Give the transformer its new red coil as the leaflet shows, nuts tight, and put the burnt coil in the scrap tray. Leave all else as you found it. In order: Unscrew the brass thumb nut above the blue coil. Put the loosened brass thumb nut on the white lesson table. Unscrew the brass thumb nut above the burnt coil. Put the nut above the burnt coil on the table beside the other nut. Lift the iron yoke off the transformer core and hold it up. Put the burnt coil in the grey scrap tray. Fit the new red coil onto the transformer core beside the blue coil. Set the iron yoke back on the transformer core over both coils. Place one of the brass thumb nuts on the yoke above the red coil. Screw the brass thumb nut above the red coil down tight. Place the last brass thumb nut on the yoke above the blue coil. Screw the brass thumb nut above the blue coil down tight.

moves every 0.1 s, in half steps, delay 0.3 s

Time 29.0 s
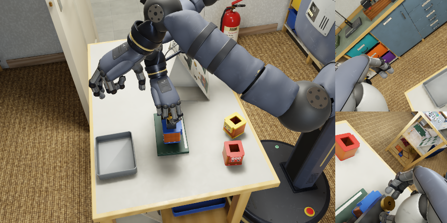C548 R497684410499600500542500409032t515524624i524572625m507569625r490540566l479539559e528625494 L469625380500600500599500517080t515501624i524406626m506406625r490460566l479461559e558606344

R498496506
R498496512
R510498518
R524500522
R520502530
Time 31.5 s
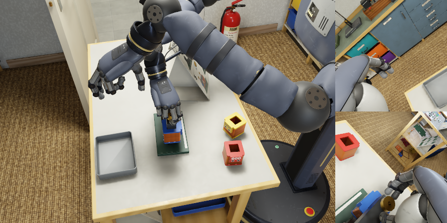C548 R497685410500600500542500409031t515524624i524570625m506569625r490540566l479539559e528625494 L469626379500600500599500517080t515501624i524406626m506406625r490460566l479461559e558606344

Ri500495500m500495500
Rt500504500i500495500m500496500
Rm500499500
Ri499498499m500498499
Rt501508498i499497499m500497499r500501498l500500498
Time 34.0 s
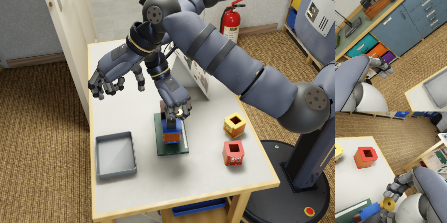C548 R505680409499600501566501425019t515529624i524563625m506563625r490543556l478542551e529623488 L469626379500600500599500517080t515501624i524406626m506406625r490460566l479461559e558606344

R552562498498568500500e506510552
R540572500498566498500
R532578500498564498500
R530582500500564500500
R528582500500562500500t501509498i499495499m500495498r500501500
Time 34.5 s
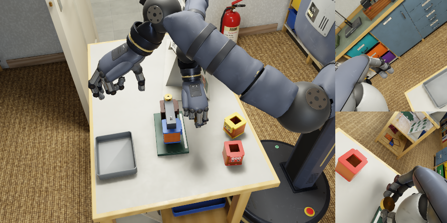C548 R520692410499600501513501401019t515529624i524563626m506563625r490543556l478542551e529626508 L469626379500600500599500517080t515501624i524406626m506406625r490460566l479461559e558606344

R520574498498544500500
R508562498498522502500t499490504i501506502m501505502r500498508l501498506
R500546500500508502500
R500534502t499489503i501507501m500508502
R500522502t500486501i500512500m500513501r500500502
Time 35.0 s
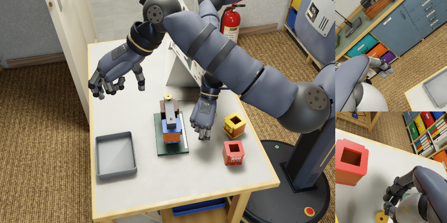C548 R527712409500600500464500407000t516543621i523556624m506556623r490543556l478542551e535642510 L469625379500600500599500517080t515501624i524406626m506406625r490460566l479461559e558606345

R500512500t500486500i500513500m500514500r500500502l500500502
Rt500489500m500510500
Ri500505500r500500502
Rl500499501
hold
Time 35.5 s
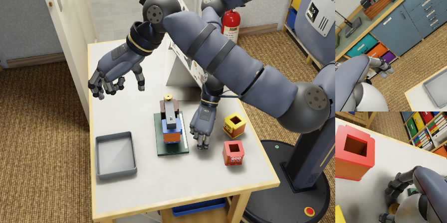C548 R527719409500600500463500407036t515522625i524572625m507573625r490541564l478540558e538647509 L469626379500600500599500517080t515501624i524406626m506406625r490460566l479461559e558606345

R500498502
R498478502500502500500l501500500
R496454502500506500500
R488430508500520500500
R482414514500538500500e492480516
R474406520500552500500
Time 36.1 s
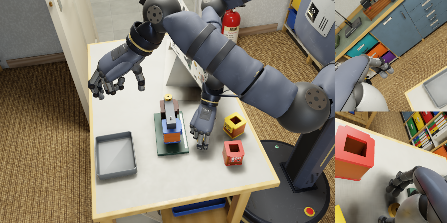C548 R527717410500600500462500407042t515518625i524575625m506575625r490541566l478539559e538647510 L469626379500600500599500517080t515501624i524406626m506406625r490460566l479461559e558606345

R468402522500562500500
R462406526500566498500
R456412530502568498500e484478482
R442432539502570500500e484476484
R428452549502570500500
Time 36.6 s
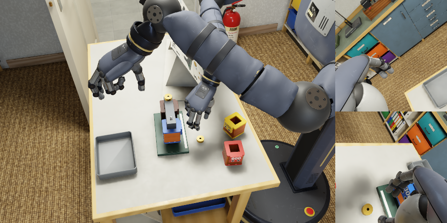C548 R521694414499600499430499429042t515518625i524575625m506575625r490541566l479539559e536642513 L469625379500600500599500517080t515501624i524406626m506406625r490460566l479461559e558606344

R424472553502566500500
R428486551502558500500
R444494540500542500500
R462496526500528500500
R482498514502516502500
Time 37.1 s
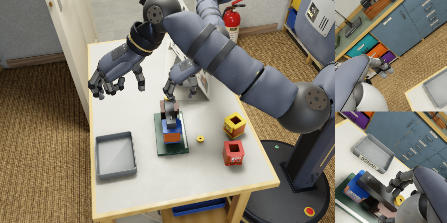C548 R504678425500600500401500485042t515518625i524575625m506575625r490541566l479539559e533638510 L469626379500600500599500517080t515501624i524406626m506406625r490460566l479461559e558606344

R494498504
hold
hold
hold
hold
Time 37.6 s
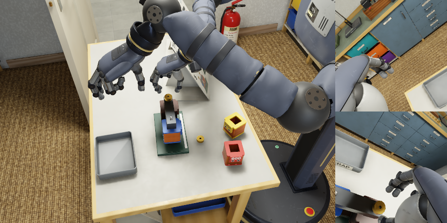C548 R495677432500600500400500509042t515518625i524575625m506575625r490541566l479539559e533638509 L469626379500600500599500517080t515501624i524406626m506406625r490460566l479461559e558606344

hold
R502500498
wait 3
R500514502
R498526502
R500530502
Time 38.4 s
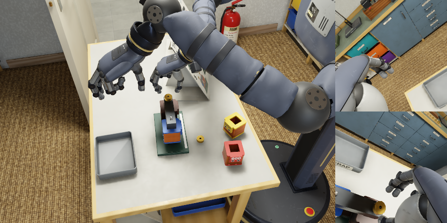C548 R495677431499600500400499509042t515518625i524575625m506575625r490541566l479539559e533638509 L469626379500600500599500517080t515501624i524406626m506406625r490460566l479461559e558606344

R500528502t500505500i500496500m500496500e502504500
R500526502t500513500i500488500m500488500
R500522500i500488500m500488500
R502514500
Rt501506498i500499499m500499499r500500499
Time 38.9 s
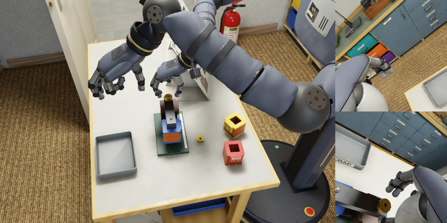C548 R495683432500600500400500509040t515519625i524575625m506575625r490541566l479539559e534640510 L469626379500600500599500517080t515501624i524406626m506406625r490460566l479461559e558606344

Rt502516495i499495498m500495497r500500497l500500498
Rt503525490i498490496m499490495
Rr500500497l501500497
Rt502526490i498488496m499488495r500500497
R498498500500492500500t502525490l501501498
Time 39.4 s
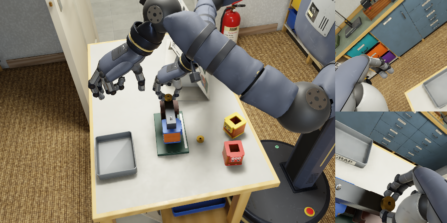C548 R495686432500600500400500509020t515530624i524564625m506565625r490541565l479539559e535641510 L469626379500600500599500517080t515501624i524406626m506406625r490460566l479461559e558606344

R496498500500454500500t502528489i498486496m500486494r500500497l500500498
R498498502500412498500l500500498
R498498502500394500500e501462580
R498500502498392500500r500501497l500501498
R498500502498402500500e494448548
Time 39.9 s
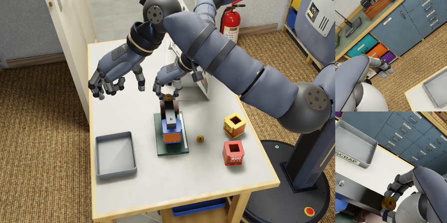C548 R495686432500600501400500494017t515531624i523563624m505564624r490541561l479540555e535640513 L469626379500600500599500517080t515501624i524406626m506406625r490460566l479461559e558606344

R498500500498416500500
R498500500500424500500m500487495r500501499l500501499
R498500500500426500500
R498500500498426500500
R498500500498424498500t501528488i499487495r500501499l500501499
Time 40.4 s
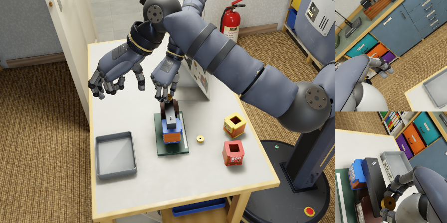C548 R495686432500600501445501417017t516531624i523563625m506563624r490541557l478541552e534628528 L469626379500600500599500517080t515501624i524406626m506406625r490460566l479461559e558606344

R498500500500416498500
R498500498500412500500
R500498498498436500500
R500498498498472500500
hold
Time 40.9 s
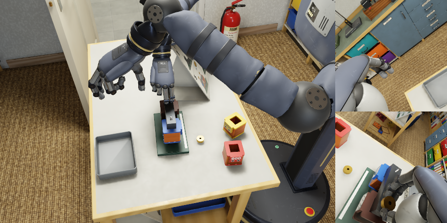C548 R495686432500600501514501401017t516531624i524563625m506564625r490543556l478542551e531628521 L469625379500600500599500517080t515501624i524406626m506406625r490460566l479461559e558606344

R502498498500498500500
hold
hold
hold
Rt500519494i498492498m499491497
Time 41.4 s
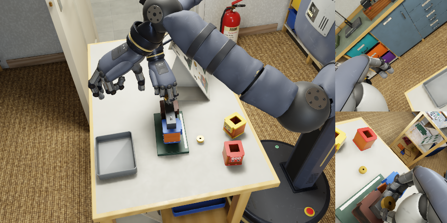C548 R495686432500600500542500409017t516531624i524562625m507564625r490543556l478542551e530629514 L469625379500600500599500517080t515501624i524406626m506406625r490460566l479461559e558606344

R500498498t500505499i500498499m500498499
Rt500499500i500501500m500501500
Rt500498500i500502500m500502500
Rm500502500
R500500500
R500500502t500498499i500503500m500503500
R498498506i500502500
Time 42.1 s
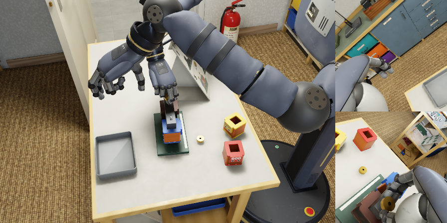C548 R495686432500600500542500409021t516528624i524564625m506565625r490543556l478542551e530629514 L469626379500600500599500517080t515501624i524406626m506406625r490460566l479461559e558606344

R500498512
R514498518t500498500i500501500r500500503l501498503
R524500524i500501500
R518500534r500499502
R504500540m500496499r500499501l500500501
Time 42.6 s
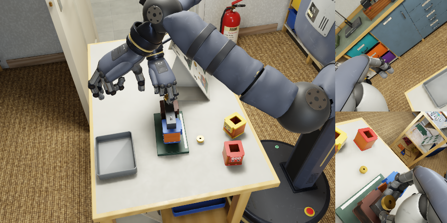C548 R495685433500600500542500409028t515525623i524567625m506570625r490543556l478542551e530629515 L469626379500600500599500517080t515501624i524406626m506406625r490460566l479461559e558606344

R486502538m500493498r500499501e502492518
R470502528m500492498
R456500510m499491498
R452500490m498494499
R456502478
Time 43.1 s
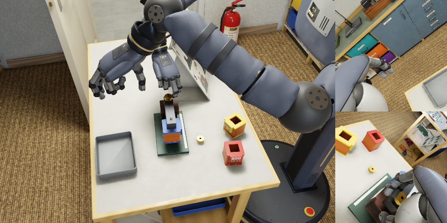C548 R498685441500600500543500410032t515524624i524568625m507574626r490542559l478540554e532628523 L469625379500600500599500517080t515501624i524406626m506406625r490460566l479461559e558606344

R468502474m500501500
R482500468m500503501
R498500462m500504501
R518500464i500505502m500503501
R532502474i501507501
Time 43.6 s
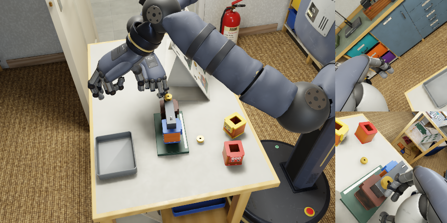C548 R487685438500600500542500409026t515524624i524565624m506565624r490541560l478540554e530627514 L469626379500600500599500517080t515501624i524406626m506406625r490460566l479461559e558606344

R544502490i502509502
R550502508i502509502e506502540
R548500522
R534498528i500499500r500500502l500500501
R518502534i500497499l500500502
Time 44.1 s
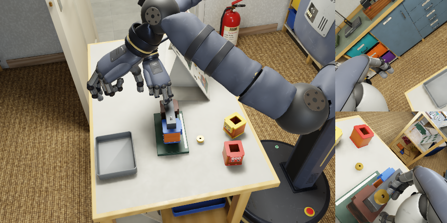C548 R491685432500600500542500409030t515524624i523570625m506569625r490541560l478540554e530628511 L468626379500600500599500517080t515501624i524406626m506406625r490460566l479461559e558606344

R500502538t500500501i500497499
R484502534i500498499m500494498r500499501
R470500528m500492498
R456500512m499491497
R450500494m498492498
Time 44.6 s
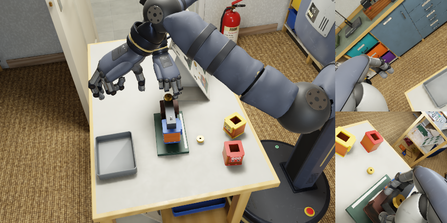C548 R498685440500600500542500409033t515524624i524569625m507575627r490541562l478540556e532628522 L469625379500600500599500517080t515501624i524406626m506406625r490460566l479461559e558606344

R454502478
R466502472m499501501l501499500
R484500466m500504502r500500501l501499501
R502500464i500503501m500504501e494492470
R520500468i500504502
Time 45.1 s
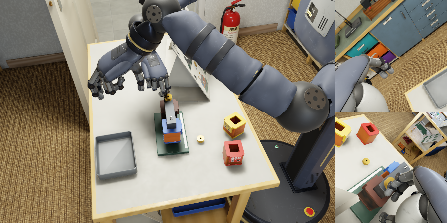C548 R487685440500600500542500409026t515524625i524566624m506564624r490540562l478540556e530628516 L468626379500600500599500517080t515501624i524406626m506406625r490460566l479461559e558606345

R532500476i500507502
R544502490i501509502
R550502506i502509502
R546500522
R534500528i501499500
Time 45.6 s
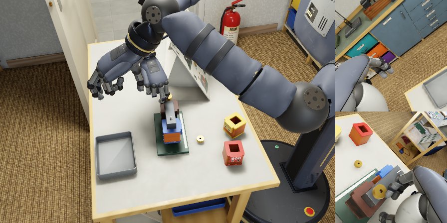C548 R489685432499600499542500409029t515524625i522567625m506569625r490540563l479539557e529627510 L468626379500600500599500517080t515501624i524406626m506406625r490460566l479461559e558606345

R520502534i500497499r500500501l500500501
R502502538i500497499
R482500536m500494499
R470500526i500499500
R458500510m498491498
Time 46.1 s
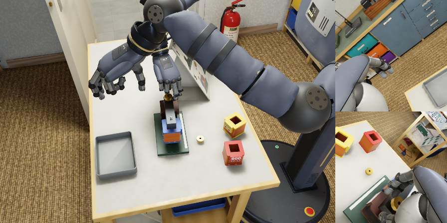C548 R499685438499600500542500409033t515524625i524570626m507573626r490540564l479539557e531628521 L469625379500600500599500517080t515501624i524406626m506406625r490460566l479461559e558606344

R452500492
R452502478m498498500
R464502472m500501501
R482500466m500502501e490490458
R502500462m501503500
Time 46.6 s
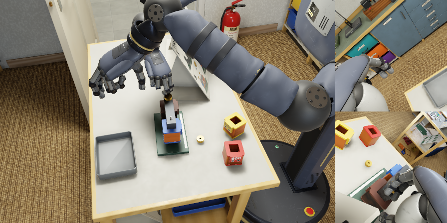C548 R490685441500600500542500409028t515524625i524569625m506565624r490540564l479539558e531628519 L469625380500600500599500517080t515501624i524406626m506406625r490460566l479461559e558606345

R518500466i500505501
R532500476m500502500
R544500492i501508501
R544502504i502507501
R530502504
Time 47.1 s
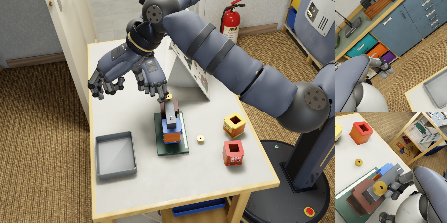C548 R488685433500600500542500409027t515524625i523564625m507569625r490540564l479539558e529627509 L468626379500600500599500517080t515501624i524406626m506406625r490460566l479461559e558606344

R514502496i500499500
Ri500497499r500500501l500500501
Rr500500502
Ri500498500l500500501
hold
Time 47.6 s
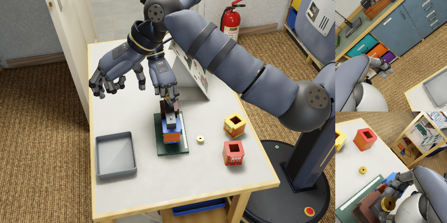C548 R495685432499600500542500409031t515524625i524572626m506569625r490540564l479539558e530628514 L469625380500600500599500517080t515501624i524406626m506406625r490460566l479461559e558606344

hold
hold
Rl500500501
hold
hold
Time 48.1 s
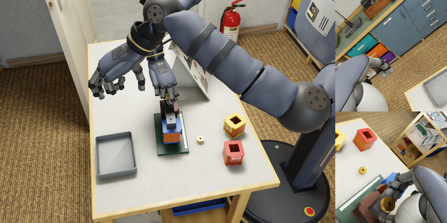C548 R495685432500600500542500409030t515524625i524569626m506569625r490540566l478539559e530628514 L469625379500600500599500517080t515501624i524406626m506406625r490460566l479461559e558606344

R500498502
hold
hold
R500500504
R498498508
R508498514
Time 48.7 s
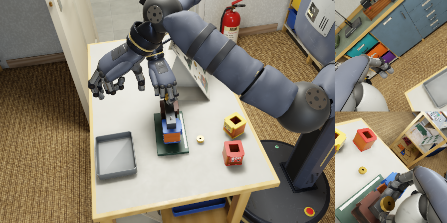C548 R495685432500600500542500409030t515524625i524569626m506569625r490540566l478539560e530628514 L469625379500600500599500517080t515501624i524406626m506406625r490460566l479461559e558606344

R522498520
R522500530
R512500538
R494500540m501494499e504492526
R476500534
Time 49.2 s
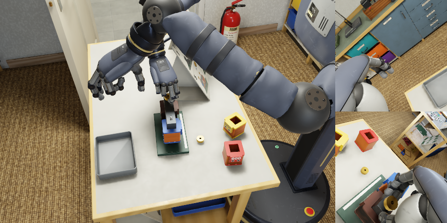C548 R497685435500600500542500409032t515524625i524569626m506572626r490540566l478539560e531628518 L469626379500600500599500517080t515501624i524406626m506406625r490460566l479461559e558606344

R462500518m499491498
R456500500m498493498
R454502484m498496499
R460502476m499500500
R474500472m500502501
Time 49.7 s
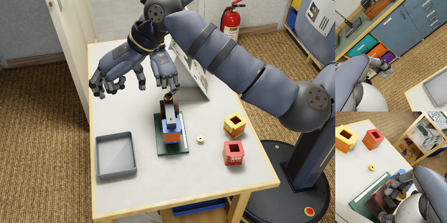C548 R495684443500600500543500410030t515524625i524569626m508569625r490540566l478539560e532627522 L469625380500600500599500517080t515501624i524406626m506406625r490460566l479461559e558606345

R488500464m500504501
R508500464i500505501
R526500468i500506501m500503501
R540500482i501508501
R548500500i502509501e504498534
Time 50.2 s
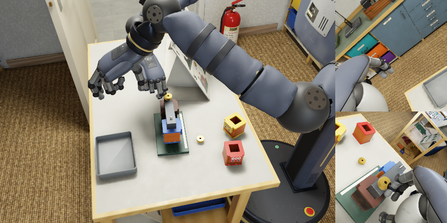C548 R486684438500600500542500409027t515524625i524565625m506566624r490540566l478539560e529627511 L469626379500600500599500517080t515501624i524406626m506406625r490460566l479461559e558606345

R548500516i502505501e508498544
R540498524500500500500i501500500
R526500530i500497500
R508502536m501497499
R490502536i499497500m501495498
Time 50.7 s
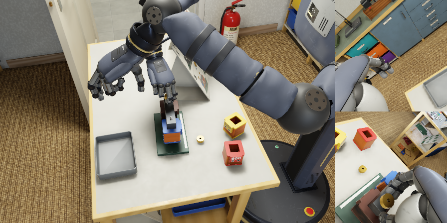C548 R495684433499600500542500409032t515524625i524573626m506570626r490540566l478539560e530627516 L469626379500600500599500517080t515501624i524406626m506406625r490460566l479461559e558606344

R476500534m500493498
R464500520m499491498
R454500502m498493498
R454500484m498495499
R460502476m499500500
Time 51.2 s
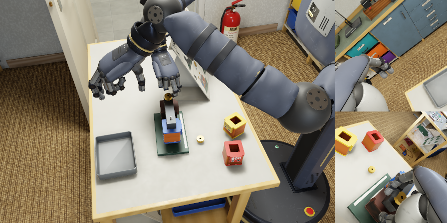C548 R498684441500600500543500410033t515524625i524570626m508574626r490540566l478539560e532628523 L469625379500600500599500517080t515501624i524406626m506406625r490460566l479461559e558606344

R474500470m500502501
R490500464i500503500m500504501
R510500464i501503500
R526500468i501505501e498496498
R536500484i501504501
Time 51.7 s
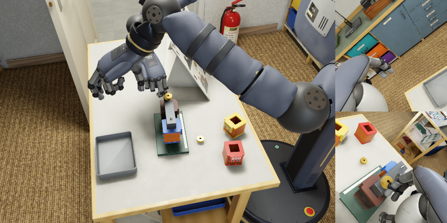C548 R486684438500600500542500409027t515524625i523567625m506566624r490540566l478539560e529627513 L469626379500600500599500517080t515501624i524406626m506406625r490460566l479461559e558606344

R544500504
R542500518i501500499
R538498524
R524500528i500499500
R508502536i499498500
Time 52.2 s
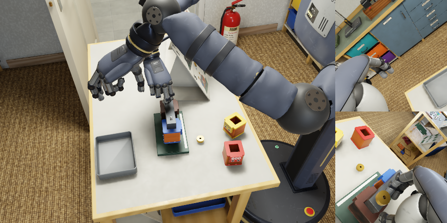C548 R493684432500600500542500409031t515524625i524572626m506569625r490540566l478539560e529627513 L469626379500600500599500517080t515501624i524406626m506406625r490460566l479461559e558606344

R492502536m500495499
R476500532
R462500516m500495499
R454500498m499496499
R456502482
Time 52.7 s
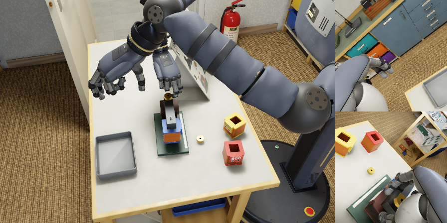C548 R498684440500600500542500409032t515524625i524570625m507572626r490540566l478539560e532628523 L469625379500600500599500517080t515501624i524406626m506406625r490460566l479461559e558606344

R462502476m499502501
R474500472
R490500466m500502501e492490462
R510500466i501503501m500502500
R526500470i501504501
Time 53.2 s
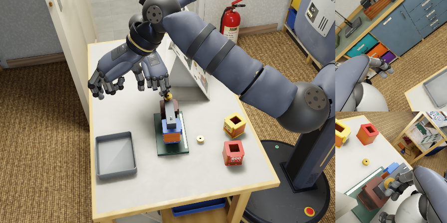C548 R488684440500600500542500409028t515524625i523567625m506567625r490540566l478539560e530627515 L469626379500600500599500517080t515501624i524406626m506406625r490460566l479461559e558606345

R536500484i501504501
R544502502
R532500506i501500500
R516500498i500498500
R506502494
